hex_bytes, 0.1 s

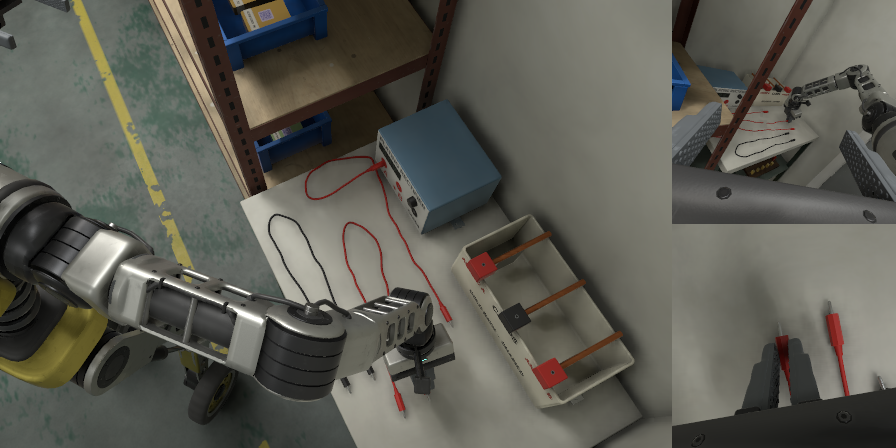R 143 992 105, 21 88 -42, -94 7 -32, 10. L -465 632 598, 92 7 -38, -34 -32 -89, 110. Base. Camera 1027, -1 92 38, 100 1 0

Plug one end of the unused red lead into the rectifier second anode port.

78A7FA76085B80873DFFF800800800800800800000800800800
